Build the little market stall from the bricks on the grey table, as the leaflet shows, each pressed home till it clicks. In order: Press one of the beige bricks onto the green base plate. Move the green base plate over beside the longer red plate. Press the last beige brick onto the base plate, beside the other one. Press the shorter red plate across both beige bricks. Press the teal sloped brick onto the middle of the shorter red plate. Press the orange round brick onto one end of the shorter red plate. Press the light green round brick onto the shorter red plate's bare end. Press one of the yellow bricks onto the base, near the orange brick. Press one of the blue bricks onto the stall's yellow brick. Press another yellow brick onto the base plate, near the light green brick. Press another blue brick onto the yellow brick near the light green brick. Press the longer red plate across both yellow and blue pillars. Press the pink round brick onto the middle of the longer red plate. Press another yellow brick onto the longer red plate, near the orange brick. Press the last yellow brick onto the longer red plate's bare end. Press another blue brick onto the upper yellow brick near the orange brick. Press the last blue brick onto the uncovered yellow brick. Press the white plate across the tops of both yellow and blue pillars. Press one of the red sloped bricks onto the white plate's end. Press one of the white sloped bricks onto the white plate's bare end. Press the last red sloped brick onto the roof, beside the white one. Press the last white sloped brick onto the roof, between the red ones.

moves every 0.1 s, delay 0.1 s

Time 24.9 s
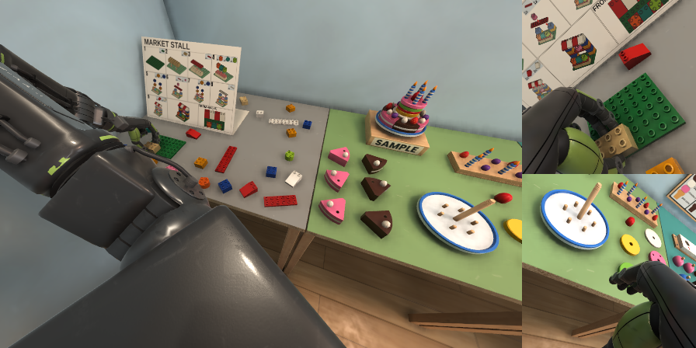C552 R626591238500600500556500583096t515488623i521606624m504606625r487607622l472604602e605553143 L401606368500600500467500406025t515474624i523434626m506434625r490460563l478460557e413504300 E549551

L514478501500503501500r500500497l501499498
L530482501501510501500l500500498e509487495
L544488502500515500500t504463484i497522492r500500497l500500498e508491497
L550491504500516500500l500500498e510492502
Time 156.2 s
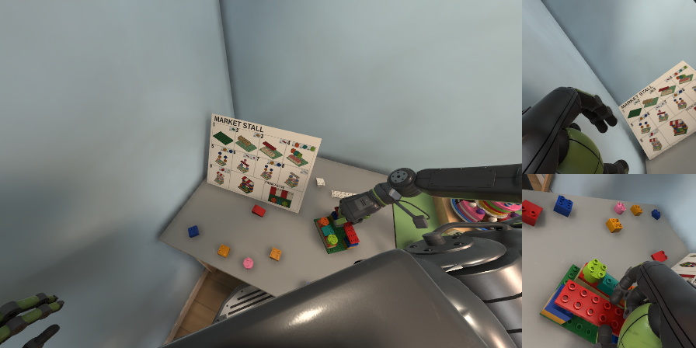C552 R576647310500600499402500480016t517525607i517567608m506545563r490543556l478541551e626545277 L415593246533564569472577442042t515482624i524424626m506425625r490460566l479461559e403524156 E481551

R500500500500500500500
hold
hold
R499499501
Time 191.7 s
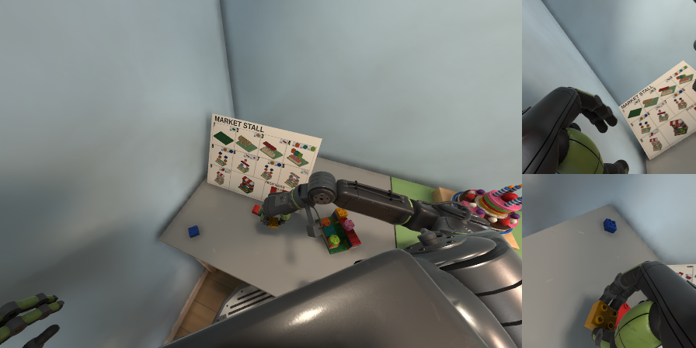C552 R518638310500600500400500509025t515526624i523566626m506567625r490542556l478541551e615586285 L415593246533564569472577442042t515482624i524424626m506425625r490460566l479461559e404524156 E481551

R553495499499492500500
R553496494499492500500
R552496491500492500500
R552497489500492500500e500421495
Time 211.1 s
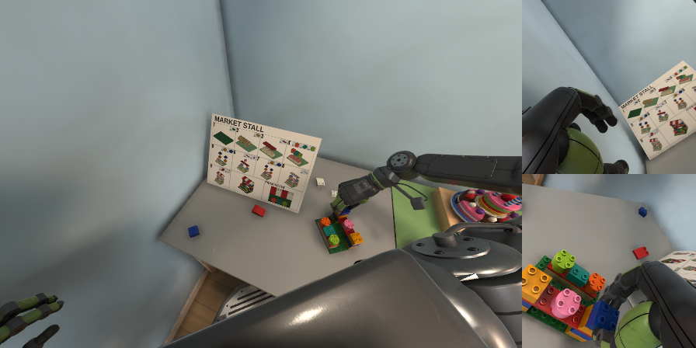C552 R575639321499600503402499481025t514526624i523565625m506566624r490543556l478542551e627546277 L415593247533564569472577442042t515482624i524424626m506425625r490460566l479461559e404525157 E481551

R500510499
hold
R500506500
R500502500
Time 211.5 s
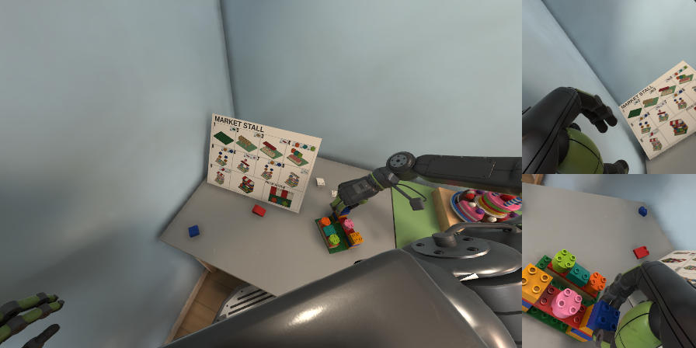C551 R575639321499600503402499481025t514525624i523565625m506566624r490543556l478542551e627546277 L415593247533564569472577442042t515482624i524424626m506425625r490460566l479461559e404525157 E481551

R500502500
R500502500500500500500
hold
hold
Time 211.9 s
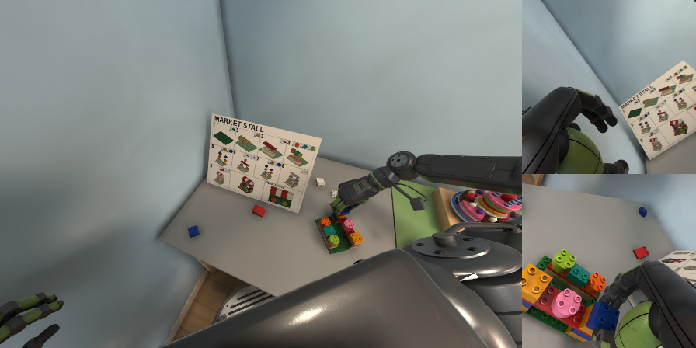C552 R575639321499600503402499481025t514526624i523565625m506566624r490543556l478542551e627546276 L415593247533564569472577442042t515482624i524424626m506425625r490460566l479461559e404524156 E481551

R500501500t502521494i499489497m499491497
Rt501500500i500499500m500499500
R499500501t500498500i500502500m500502500
R500498501t500496500i500504500m500504500
R500488500t500492499i500509499m500509500r500499502l500499501
R497477500t500493500i500508500m500510501r500500504l501498505
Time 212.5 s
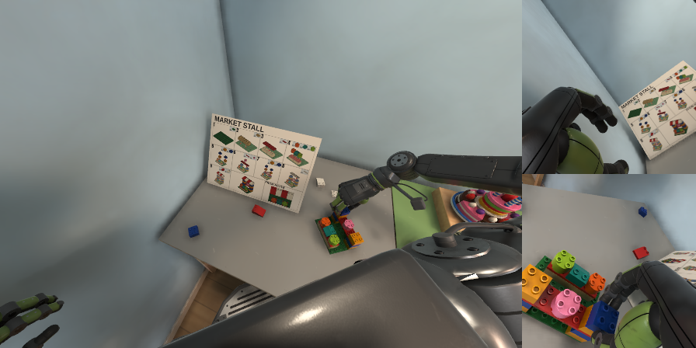C552 R575637321499600503402499481035t514520624i523570625m506571624r490543556l478542551e627545275 L415593246533564569472577442042t515482624i524424626m506425625r490460566l479461559e404524156 E481551

R483474499500499500500t501497500m500504501r500499503l500499503
R468477497i501501500r500498506l501498506
R456487497499498500500t501502500r500498505
R449496497499497500500r500499505
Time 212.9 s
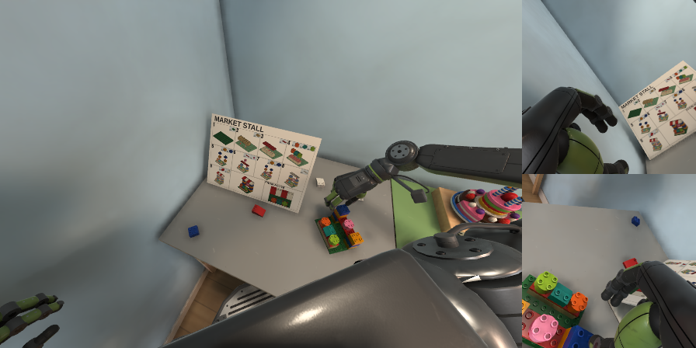C552 R563628320499600503402499479043t515517624i524575625m506575625r490540563l479539557e627545276 L415593246533564569472577442042t515482624i524424626m506425625r490460566l479461559e404524156 E481551

R447501496t500501500r500500502l500500502
R447501496500498500500r500500502
R447500496500498500500
R447501496500498500500e480541529
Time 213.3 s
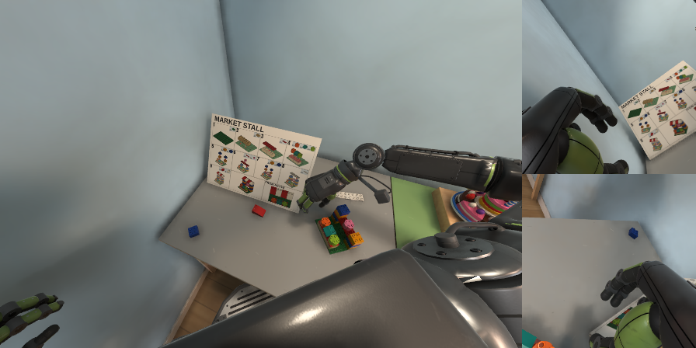C552 R539628318499600502403500476042t515518624i524575625m506575625r490540566l478539559e622562286 L415593246533564569472577442042t515482624i524424626m506425625r490460566l479461559e404524156 E481551

R447502496500498500500e474539531
R447503496500498500500
R448504496499498500500
R448504496499498500500
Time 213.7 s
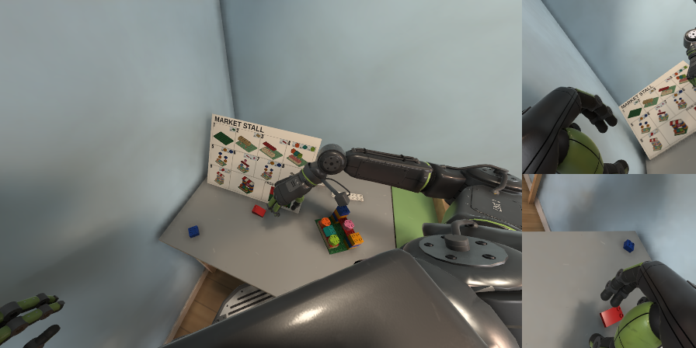C552 R519630316499600502404500473042t515518624i524575625m506575625r490540566l478539559e613575297 L415593246533564569472577442042t515482624i524424626m506425625r490460566l479461559e404525156 E481551

R448505496500498500500
R448506495500498500500
R448506495500497500500
R448507496
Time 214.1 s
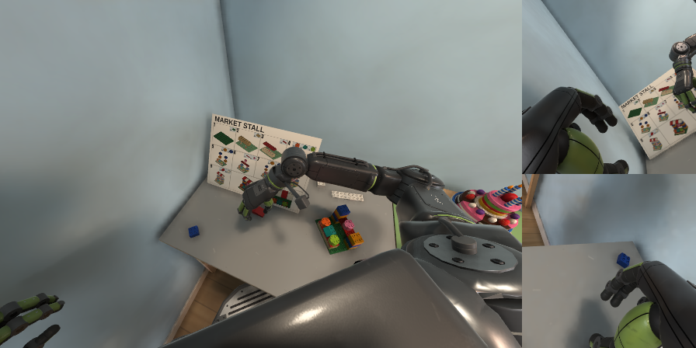C552 R493633314500600501405500469042t515518624i524575625m506575625r490540566l478539559e588591311 L415593246533564569472577442042t515482624i524424626m506425625r490460566l479461559e404525156 E481551

R449508496500498500500
R449509496500498501500
R449509496500498501500e451509509
R450510495500498500500
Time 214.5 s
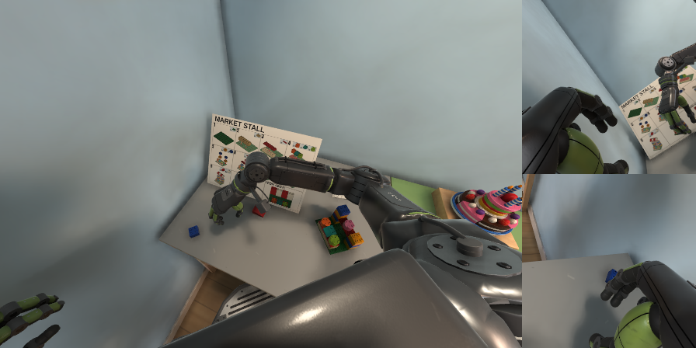C552 R470637312500600500406500466042t515518624i524575625m506575625r490540566l478539559e566597316 L415593246533564569472577442042t515482624i524424626m506425625r490460566l479461559e404525156 E481551

R450510496500498500500
R450510496500498501500
R453510496500498501500
R459511497500498501500
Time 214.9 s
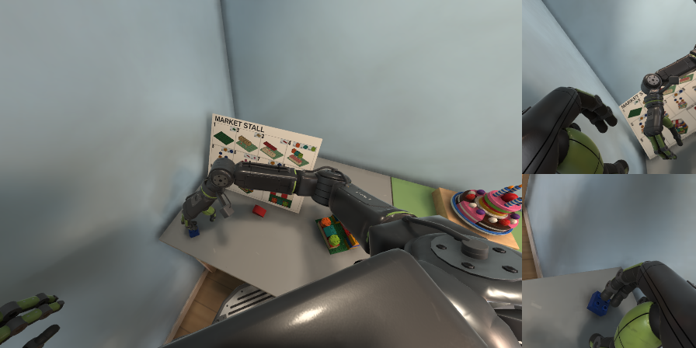C552 R448642310501600500407501463042t515518624i524575625m506575625r490540566l478539559e544599315 L416593246533564569472577442042t515482624i524424626m506425625r490460566l479461559e404524156 E481551

R475515498
R490516499
R499511500
hold
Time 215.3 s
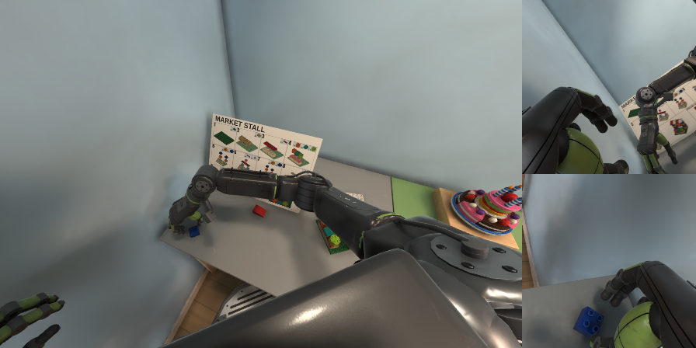C552 R441648309501600500408500462042t515518624i524575625m506575625r490540566l478539559e537600313 L416593246533564569472577442042t515482624i524424626m506425625r490460566l479461559e405524156 E481551

hold
hold
hold
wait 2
R502499500
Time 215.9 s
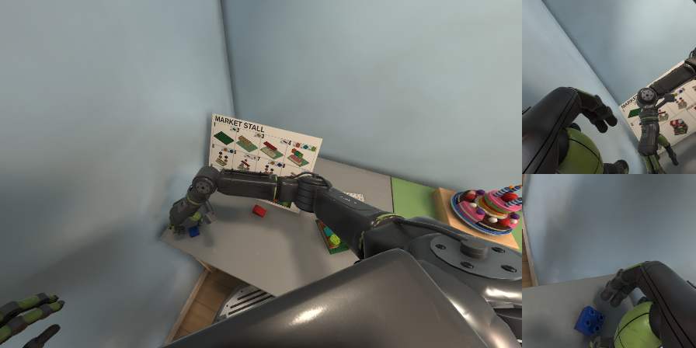C552 R441648309500600500408500462042t515518624i524575625m506575625r490540566l478539559e537601313 L416593246533564569472577442042t515482624i524424626m506425625r490460566l479461559e405524156 E481551

hold
hold
hold
R501508500
R500516499
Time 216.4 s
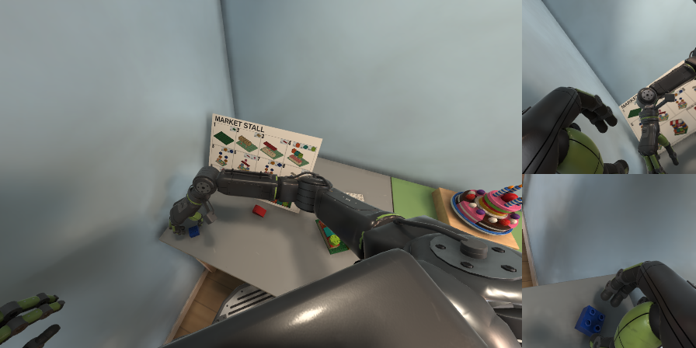C552 R441649309500600500408500462042t515518624i524575625m506575625r490540566l478539559e537601312 L416593246533564569472577442042t515482624i524424626m506425625r490460566l479461559e405524156 E481551

R500518499
R500515500
R501508500
R501502500
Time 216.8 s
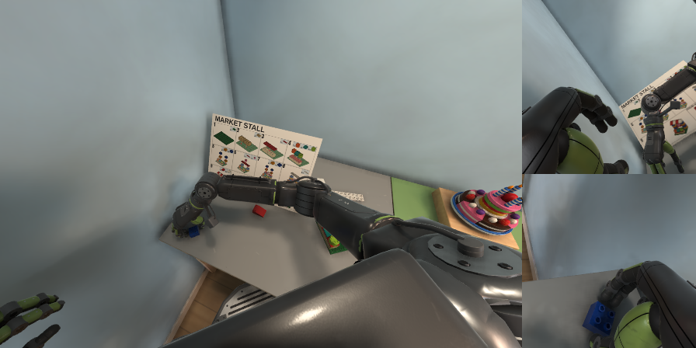C552 R441656309500600500408500462042t515518624i524575625m506575625r490540566l478539559e536604310 L416593246533564569472577442042t515482624i524424626m506425625r490460566l479461559e405524156 E481551

hold
hold
Rt500512500i500489500m500488500
hold
Rt500511500i500489500m500489500
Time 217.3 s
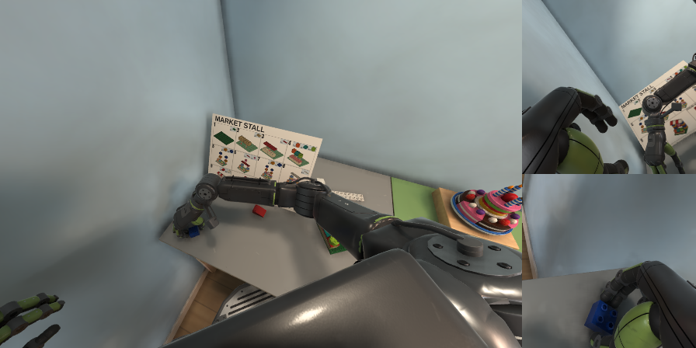C552 R441656309500600500408500462028t515524625i524568625m506568626r490540566l478539559e536604310 L416593246533564569472577442042t515482624i524424626m506425625r490460566l479461559e405524156 E481551

Rt500506498i499499499m500498498
Rt502522493i498493497m500492495r500500497l500500498
Rt504535485i497486494m499486492l501500497
R502494500t504536484i498483494m499483492r500500497
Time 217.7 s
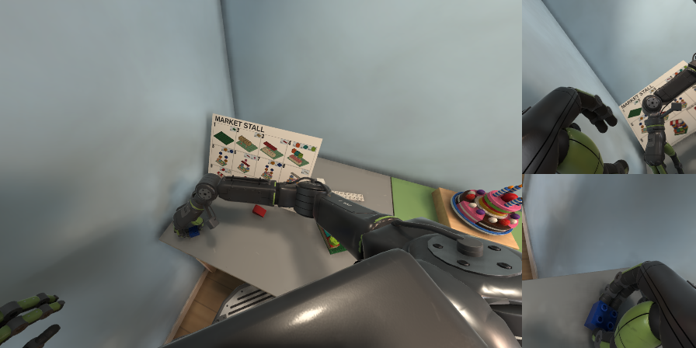C552 R441656309500600500408500462026t515527624i523568625m506568625r490540564l479539558e536604310 L416593246533564569472577442042t515482624i524424626m506425625r490460566l479461559e405524156 E481551

R503482500t504536485i498480494m499481492r500500497l501501497
R512474500r500500497
R529475498500501500500r500500497l500500498
R544480497500502500500r500500497l500500498
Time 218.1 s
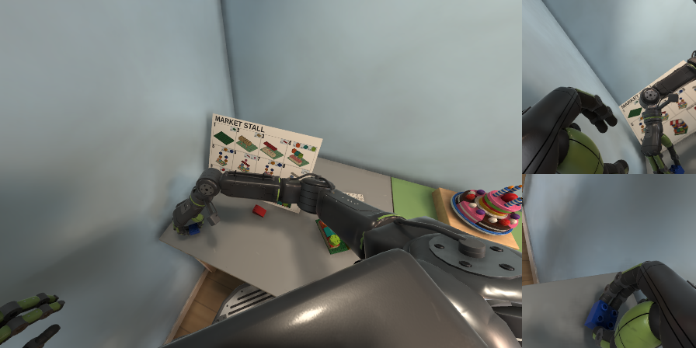C552 R447647308500600500407500463025t516527624i524567625m506567625r490540560l479540555e543602313 L416593246533564569472577442042t515482624i524424626m506425625r490460566l479461559e405524156 E481551

R551484496499502500500e550496506
R554487495499502500500r500501497l500501498
R554488495
R554489495500502499500
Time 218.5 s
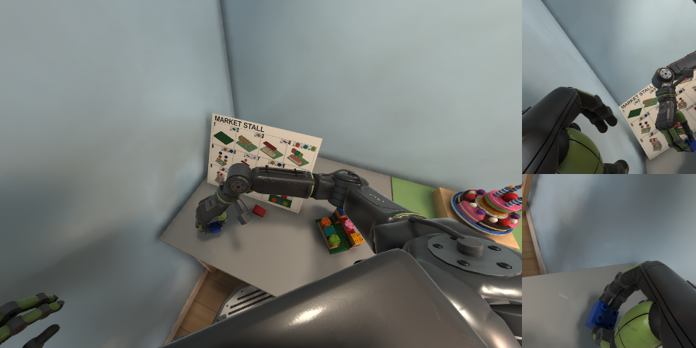C552 R467641307499600500406499465025t516527624i524567625m506567625r490541558l479540553e560600315 L416593246533564569472577442042t515482624i524424626m506425625r490460566l479461559e404524156 E481551

R553489496t503536484r499501499l500501499
R553490496499502499500
R554490496499502500500
R554491496499502500500r500502499
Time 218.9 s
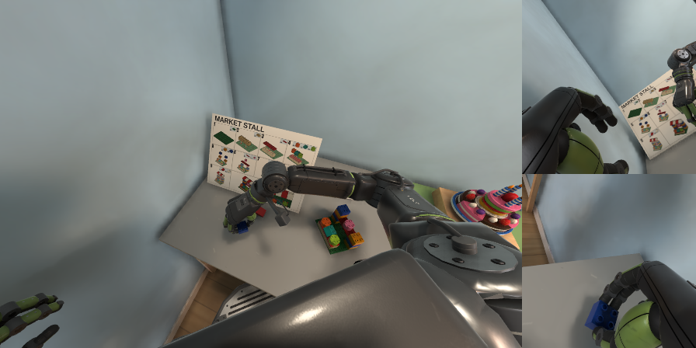C552 R493636304500600500405500469025t515527624i524567625m506567625r490542557l478542551e589593309 L415593246533564569472577442042t515482624i524424626m506425625r490460566l479461559e404524156 E481551

R554491496
R554493496500502499500
R553494496
R553494496499502500500
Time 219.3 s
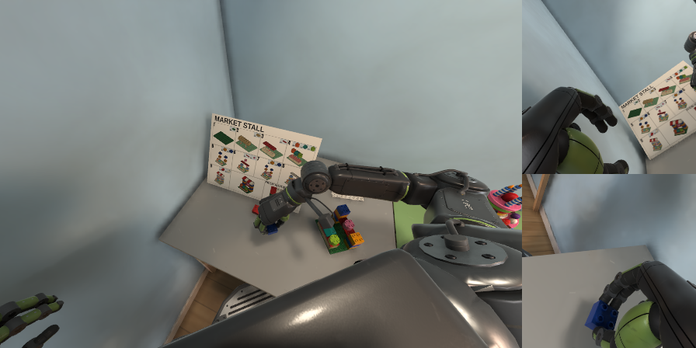C552 R516633303500600501404500471025t515527624i524567625m506567625r490543556l478542551e611579297 L415593246533564569472577442042t515482624i524424626m506425625r490460566l479461559e404524156 E481551

R554495496499502500500
R554496497500502500500
R554496497500502500500
R554497497499502499500
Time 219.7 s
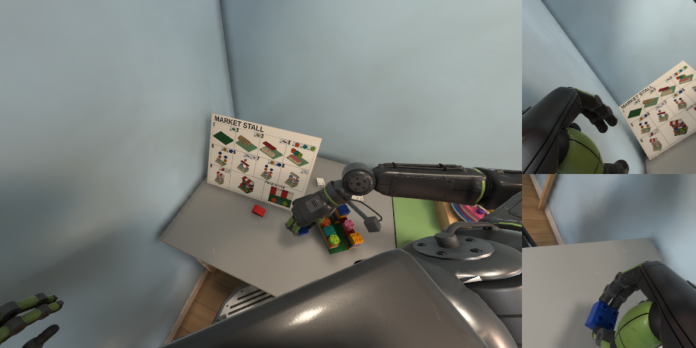C552 R540630300499600501403499474025t515527624i524567625m506567625r490543556l478542551e625554281 L415593246533564569472577442042t515482624i524424626m506425625r490460566l479461559e404524156 E481551

R553498497499502499500
R553498497500502500500e503457468
R554498498500502500500
R552499498500502500500
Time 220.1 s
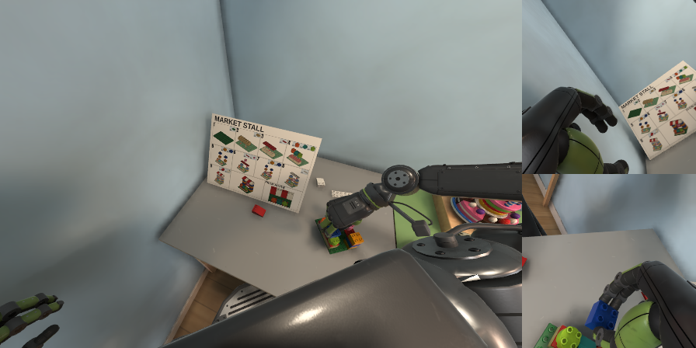C552 R564629299500600500403500478025t515527624i524567625m506567625r490543556l478542551e627534267 L415593246533564569472577442042t515482624i524424626m506425625r490460566l479461559e404524156 E481551

R548501497
R536506498500501500500
R519514500
R507514501499500499500
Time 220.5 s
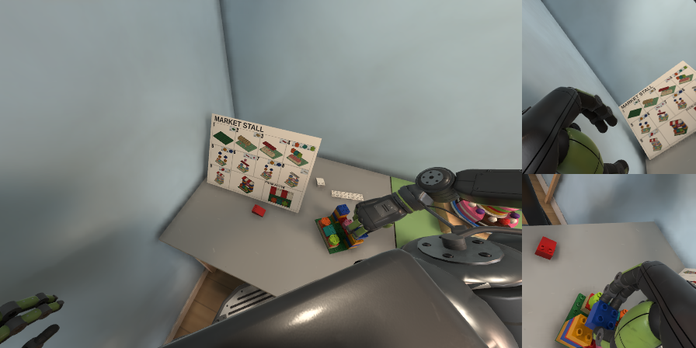C552 R579632298499600501402499480025t515527624i524567625m506567625r490543556l478542551e627531261 L415593247533564569472577442042t515482624i524424626m506425625r490460566l479461559e403524157 E481551

R501507501
hold
hold
hold
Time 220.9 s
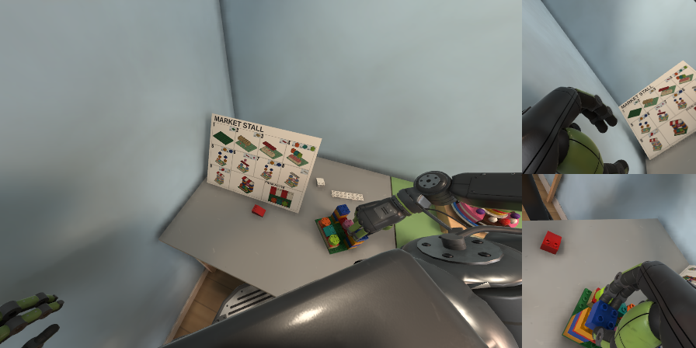C552 R580634297500600500402500480025t515527624i524567625m506567625r490543556l478542551e627532262 L415593247533564569472577442042t515482624i524424626m506425625r490460566l479461559e404524156 E481551

hold
R499500501
R498500502
hold
hold
